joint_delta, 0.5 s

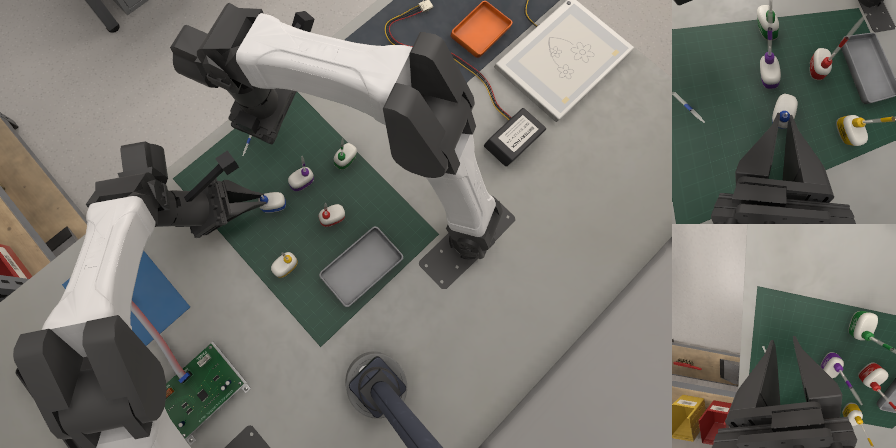R joints 22 30 73 75 100 -90, 466 -212 899, 8 -15 -99, -92 -38 -1, 24. L joints 32 41 81 53 47 97, 367 -61 858, -30 -61 -73, -90 44 1, 13. Camera 125 -22 1556, 16 -15 -97, -68 -73 0

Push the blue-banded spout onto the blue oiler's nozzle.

R511522475505501500500 L410434482541492529490
